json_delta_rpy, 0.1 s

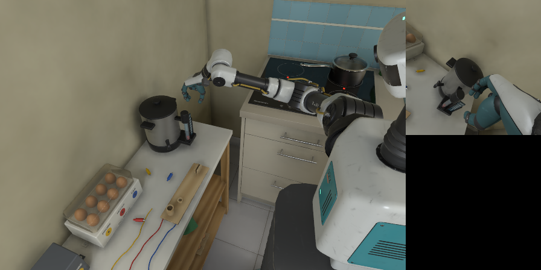R 492 -527 296, 7 -5 -100, 98 -18 8, 36, tips 15 21 124, 24 72 126, 7 73 125, -10 40 66, -21 39 60. Base. Camera 218 337 945, 20 -70 -69, -97 -22 -6

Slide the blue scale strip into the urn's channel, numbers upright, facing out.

{"done": true}
